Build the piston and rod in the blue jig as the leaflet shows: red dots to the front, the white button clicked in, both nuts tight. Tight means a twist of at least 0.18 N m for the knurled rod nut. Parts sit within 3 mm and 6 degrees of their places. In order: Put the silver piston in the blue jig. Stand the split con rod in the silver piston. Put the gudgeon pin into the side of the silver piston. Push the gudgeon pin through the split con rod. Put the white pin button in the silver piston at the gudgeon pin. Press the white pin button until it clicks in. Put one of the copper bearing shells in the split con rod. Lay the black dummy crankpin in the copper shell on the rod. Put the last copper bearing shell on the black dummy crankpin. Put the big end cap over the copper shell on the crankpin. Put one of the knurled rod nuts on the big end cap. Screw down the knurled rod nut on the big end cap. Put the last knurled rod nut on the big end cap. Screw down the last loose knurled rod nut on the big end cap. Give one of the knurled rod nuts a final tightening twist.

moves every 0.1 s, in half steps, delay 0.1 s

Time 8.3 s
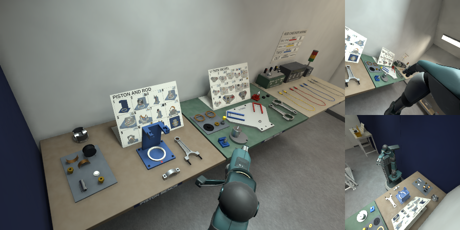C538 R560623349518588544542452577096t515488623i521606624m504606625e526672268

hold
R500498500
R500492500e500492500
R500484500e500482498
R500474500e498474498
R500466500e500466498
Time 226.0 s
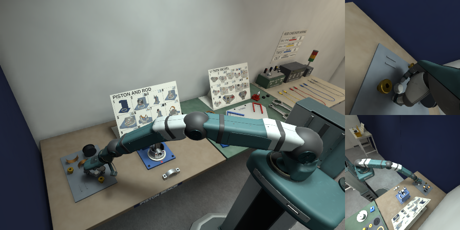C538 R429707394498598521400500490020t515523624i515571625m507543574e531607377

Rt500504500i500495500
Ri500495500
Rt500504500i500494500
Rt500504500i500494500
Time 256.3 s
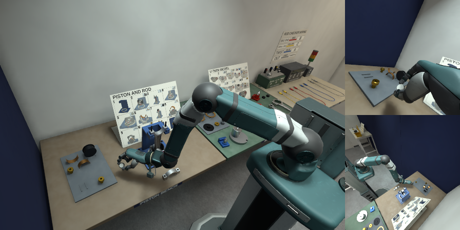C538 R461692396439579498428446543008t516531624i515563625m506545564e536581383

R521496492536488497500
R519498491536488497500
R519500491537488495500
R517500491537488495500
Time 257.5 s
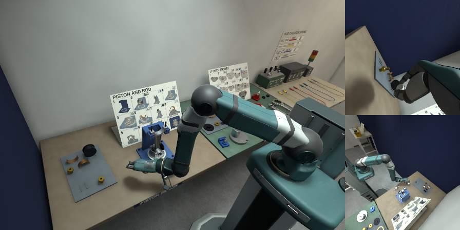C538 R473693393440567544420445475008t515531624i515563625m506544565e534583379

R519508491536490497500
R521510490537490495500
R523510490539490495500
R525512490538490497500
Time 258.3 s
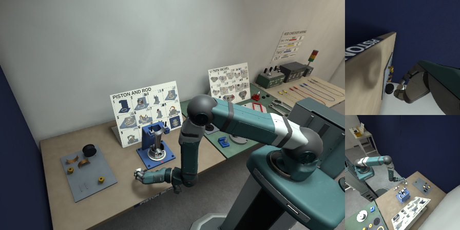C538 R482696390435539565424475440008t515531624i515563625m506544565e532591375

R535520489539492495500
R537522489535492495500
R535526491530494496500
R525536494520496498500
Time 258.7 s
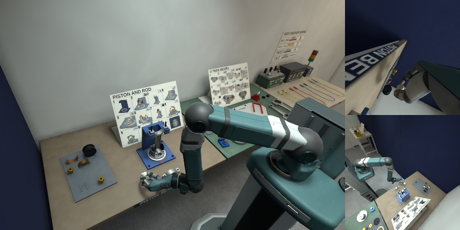C538 R490700387432524569428495431008t515531624i515563625m506544565e531599374

R512540497510498499500
R504526498
R502510500
hold
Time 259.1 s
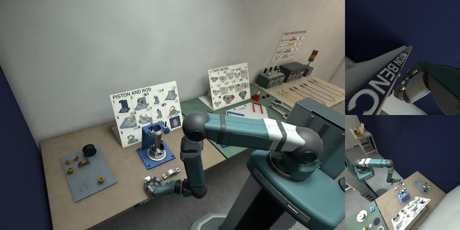C538 R492706387431519570429500430008t515531624i515563625m506544565e530605373

R500500500
R500502500
R500512500
R500520500
R498522498
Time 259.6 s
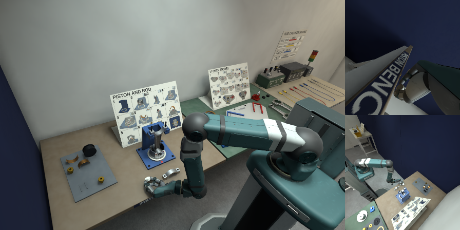C538 R492708387431519570429500430008t515531624i515563625m506544565e530607374

R498516498
R500510498
R500502500
hold
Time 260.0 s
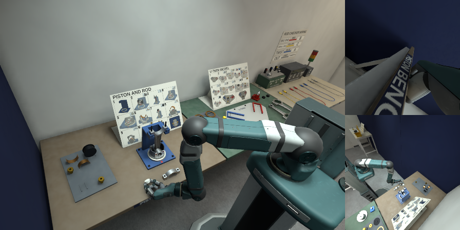C538 R492711387431519570429500430008t515531624i515563625m506544565e531610373

hold
Rt500502500i500497500
Rt499500500i500499500
Rt500498500i500502500
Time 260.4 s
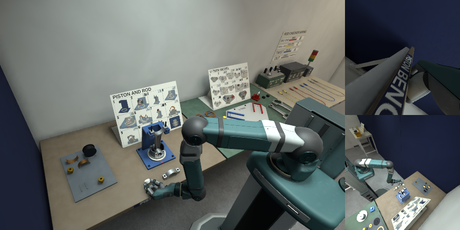C538 R492711387431519570429500430009t515530624i515564626m506544565e531610373

Rt500496500i500504500
Rt500492500i500508500m500500502
Rm500501503
Rm500501504
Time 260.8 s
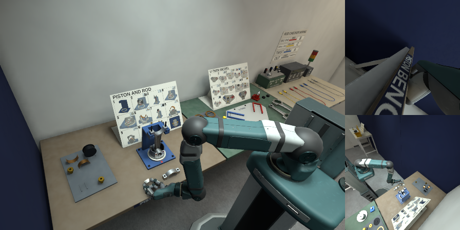C538 R492711387431519570429500430019t515523624i515571625m506544567e531610373

Rm500500506
hold
Rm500500502
Rm500500502
hold
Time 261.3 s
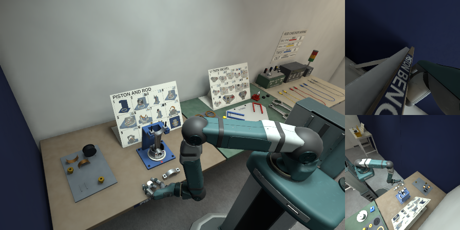C538 R492711387431519570429500430022t514522624i515572625m506544574e531610373

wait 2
R500472500t501498500i500502500
R500442500498500500500
R500432500486502497500
R502440502474506496500t500499500
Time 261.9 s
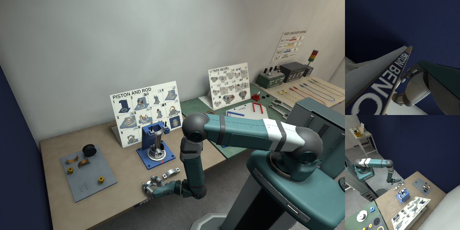C538 R492703387431521570429499430024t515520624i515574626m506544574e531599373

R502454504466508495500
R500468504464510495500
R500478504464510495500
R500484504464510495500
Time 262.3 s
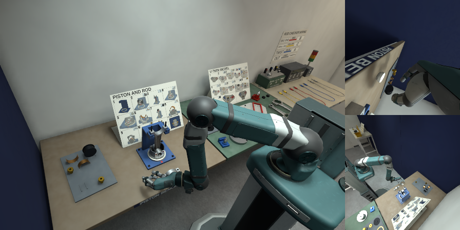C538 R493695387437540566424485436025t515520624i515574626m506544574e533586374

R500486504464512495500
R500488504464512495500
R500488502466512495500
R500490502466514495500
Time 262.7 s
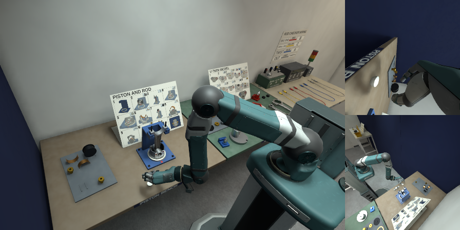C538 R493693387444558559418473449025t515520624i515574626m506544574e535578376

R498492504466514497500
R498494504466514495500
R498494504466516495500
R500494504466516495500
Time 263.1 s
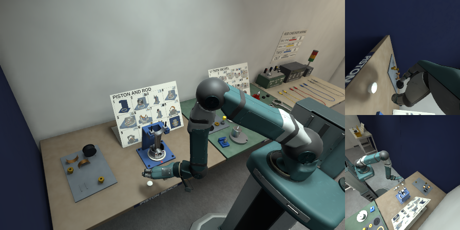C538 R493692387452573548413465466025t515520624i515574626m506544574e538572377

R500494504466516495500
R500496504468518495500
R500498504468518495500
R500498504468518495500
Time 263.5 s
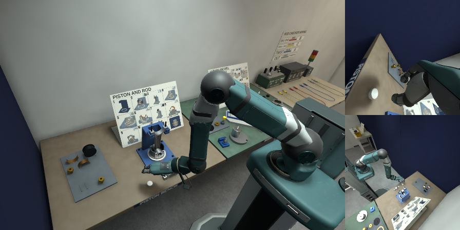C538 R493691388459585534409462486025t515520624i515574626m506544574e540567378

R498496504468518495500
R498498504468520493500
R500498504468520493500
R500498504470520496500
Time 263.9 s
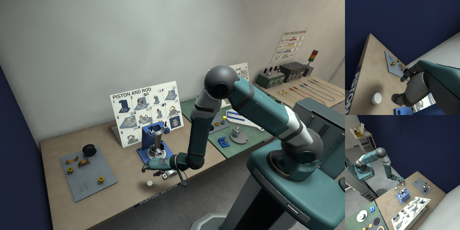C538 R493691388466592518407465508025t515520624i515574626m506544574e543564379

R500498504470522496500
R500500504470522494500
R500500504470522494500
R500500504470522494500
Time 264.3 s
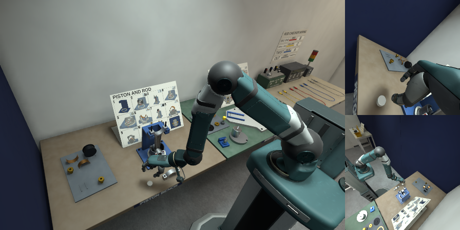C538 R493691388472596502409473530025t515520624i515574626m506544574e545561380

R500500504472524494500
R502502504472524494500
R502504504472524494500
R502506504474524494500
